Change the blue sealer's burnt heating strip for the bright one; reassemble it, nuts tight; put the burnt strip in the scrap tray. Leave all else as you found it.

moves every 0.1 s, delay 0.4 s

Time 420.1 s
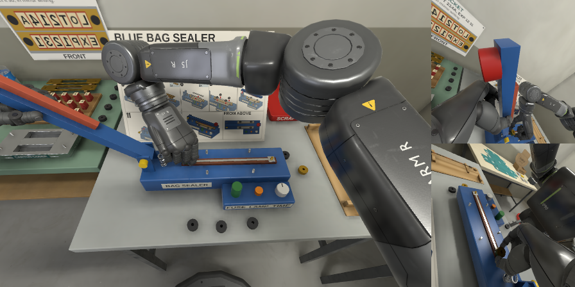C550 R484590314500600500559500419009t515530624i516564625m506544563r490542557l478542551e537532306 L428551311598517506506500400016t515475624i515434626m506455562r490457555l478459551e367551208 E496540

R501498499500563501500e552477490
R501498499500562501500
R501498499501562501500
R500498498501563501500
R499498498500561501500
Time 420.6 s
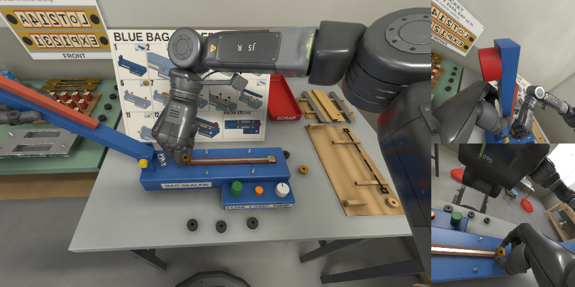C550 R484590314501600500454500411009t516530624i516564625m506545563r490542556l478542551e562528308 L428551311598517506506500400016t515475624i515434626m506455562r490457555l478459551e366551208 E496540

R500498499500541501500
R501497500501518501500
R501498500501504500500
hold
Rt502510498i501491497r500501500
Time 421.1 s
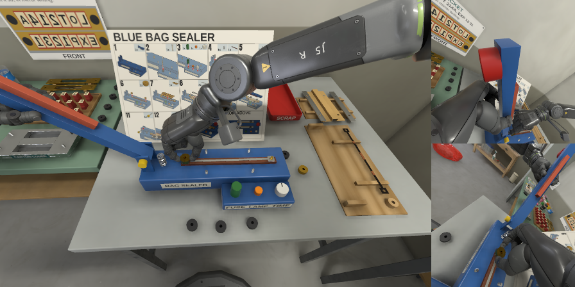C550 R484590314501600499400501503009t515530624i516563625m506545562r490542556l478542551e572503294 L428551311598517506506500400016t515475624i515434626m506455562r490457555l478459551e366551208 E496540

Rt500504499i500496499
Rt499500500i500501500r500499500
Rt500499500i500501500r500499500
Rt500498500i500502500
Rt500498500i500502500
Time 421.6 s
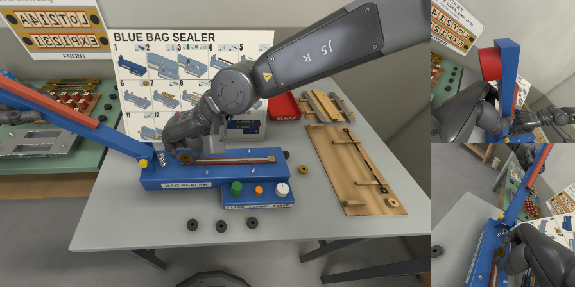C550 R484590314500600500402500519009t515530624i516563625m506545562r490543556l478542551e568496289 L428551311598517506506500400016t515475624i515434626m506455562r490457555l478459551e366551208 E496540

Rt500496500i500504500
Rt500497500m500499502r500500501l500499501
Rm500499506r500498503
Rr500499506l500499504
R501499499500498500500m500500506l500499504
